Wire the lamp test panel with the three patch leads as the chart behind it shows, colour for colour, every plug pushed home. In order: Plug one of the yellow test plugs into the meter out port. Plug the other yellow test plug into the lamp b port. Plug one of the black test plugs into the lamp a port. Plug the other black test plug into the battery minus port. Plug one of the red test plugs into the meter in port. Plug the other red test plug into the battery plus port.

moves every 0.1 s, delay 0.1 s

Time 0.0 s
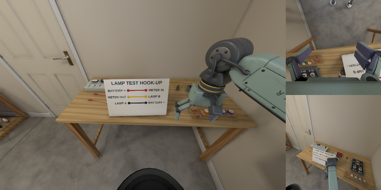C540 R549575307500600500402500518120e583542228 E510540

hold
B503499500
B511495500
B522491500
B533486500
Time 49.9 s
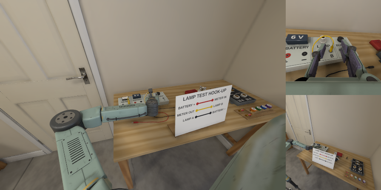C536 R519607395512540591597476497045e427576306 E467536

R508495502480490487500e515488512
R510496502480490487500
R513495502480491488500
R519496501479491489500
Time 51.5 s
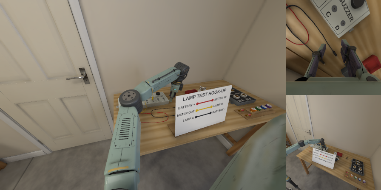C536 R557610395499599515537486592045e486567330 E467536

R523517496492477494500
R521519496493478494500
R519520496494479494500
R516522497495482495500
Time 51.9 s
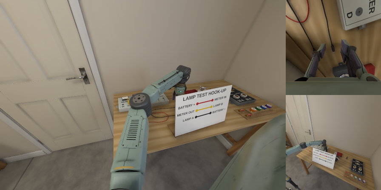C536 R565616393504600505509495599045e497572330 E467536

R511522498497487496500
R507517499499493498500
R502508499500497499500
hold
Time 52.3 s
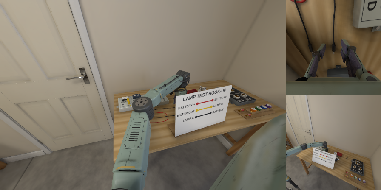C536 R570625392508600501489500599045e500578330 E467536

hold
hold
R501510502500500500460e500501500
R502518502500500500460
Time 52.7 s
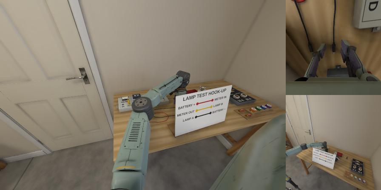C536 R570626392509600501488500599045e499578330 E467536

R501515501500500500460
R501505501500500500460
hold
hold
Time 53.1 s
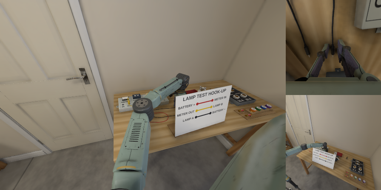C536 R571630393509600501488500599020e500579330 E467536

R500502499
hold
hold
R496489499500502501500
